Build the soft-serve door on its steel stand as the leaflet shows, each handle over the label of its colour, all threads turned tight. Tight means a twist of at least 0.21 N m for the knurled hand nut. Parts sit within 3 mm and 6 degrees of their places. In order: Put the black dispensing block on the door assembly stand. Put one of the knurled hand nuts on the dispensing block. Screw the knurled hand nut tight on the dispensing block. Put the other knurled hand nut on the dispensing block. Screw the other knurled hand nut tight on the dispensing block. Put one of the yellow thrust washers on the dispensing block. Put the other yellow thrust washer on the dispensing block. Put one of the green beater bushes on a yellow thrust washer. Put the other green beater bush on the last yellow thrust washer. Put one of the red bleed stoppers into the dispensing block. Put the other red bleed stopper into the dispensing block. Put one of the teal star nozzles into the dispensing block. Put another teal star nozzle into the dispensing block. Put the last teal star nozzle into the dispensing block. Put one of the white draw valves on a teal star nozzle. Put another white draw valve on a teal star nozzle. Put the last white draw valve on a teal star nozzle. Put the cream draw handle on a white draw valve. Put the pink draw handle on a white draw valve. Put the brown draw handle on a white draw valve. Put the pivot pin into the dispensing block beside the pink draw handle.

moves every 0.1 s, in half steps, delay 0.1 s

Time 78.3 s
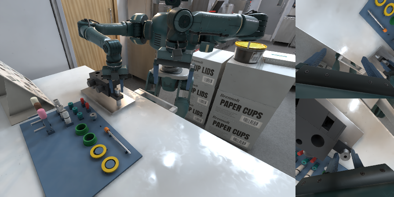C535 R464600408499600499599501514037e418539469 L524569372501600500406501535110e594522396

hold
R500500500
hold
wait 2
R498500500500544502500
R498500500500588500500
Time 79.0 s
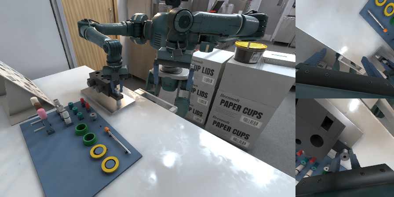C535 R464600408500600499599501514027e419539469 L525569372501600500406501535110e594522396

R498500500500602500500
R498500500498604500500
R498500500498602502500e500494500
R498500500498602500500
R498500500498602500500
